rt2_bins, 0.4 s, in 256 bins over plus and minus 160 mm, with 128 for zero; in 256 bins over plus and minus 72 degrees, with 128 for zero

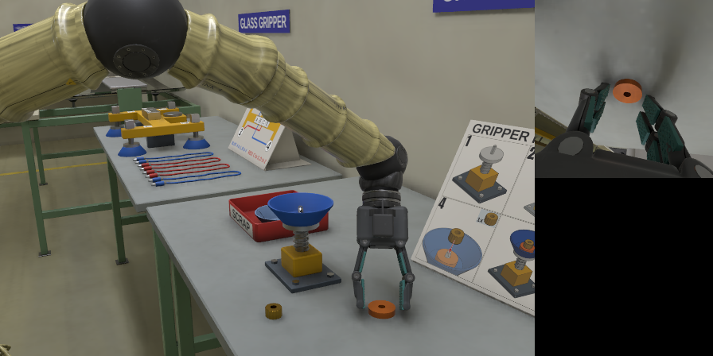R 876 -284 29, -14 -47 -87, 95 -30 1, 56. Camera 585 -1044 458, 14 95 -27, 99 -15 -3

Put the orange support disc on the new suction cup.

0 128 128 128 128 128 128 169
